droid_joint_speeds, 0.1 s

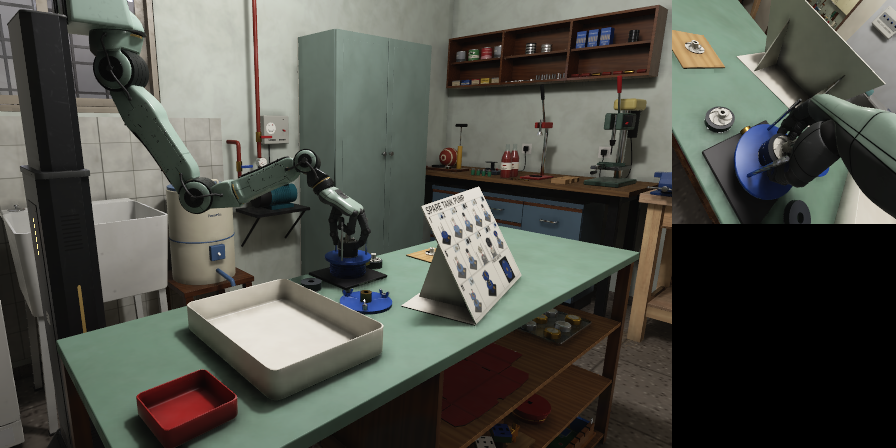R joints 44 24 90 -13 -79 20, 527 -473 114, 0 0 -100, 42 -91 0, 51, tips 20 20 149, 31 90 150, 8 90 150, -13 49 71. Torso joints 682. Base. Camera -359 -1410 457, 65 73 -22, 75 -67 0

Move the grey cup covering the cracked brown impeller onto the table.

[0.00, 0.07, 0.17, 0.01, -0.24, -0.06, 0.69, 0.000, 0.000, 0.000, 0.000, 0.000, 0.000, 0.000, 0.000, 0.000, 0.000, 0.002, -0.010, 0.000, 0.000, 0.000, 0.00]
